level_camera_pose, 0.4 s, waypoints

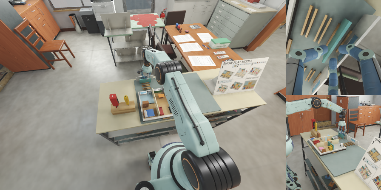R 35 685 664, 0 100 0, -18 0 98, 26, tips 0 -21 146, 18 10 147, -19 10 147. Base. Camera 774, 0 83 56, 100 0 0
R509671416500600500482500598026t500500500i500500500m500500500 B500500500

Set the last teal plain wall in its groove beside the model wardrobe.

R509675416500600501482499598026i499499500m501500500
